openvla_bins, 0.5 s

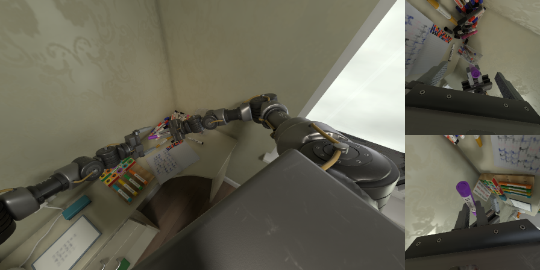R -220 -1 736, -92 26 31, 28 96 2, 15. L -269 19 712, 56 -35 75, -1 -91 -42, 110. Base. Camera 759, 0 -65 -76

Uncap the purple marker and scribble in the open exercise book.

128 128 128 128 128 128 0 128 128 128 128 128 128 153 128 128 128
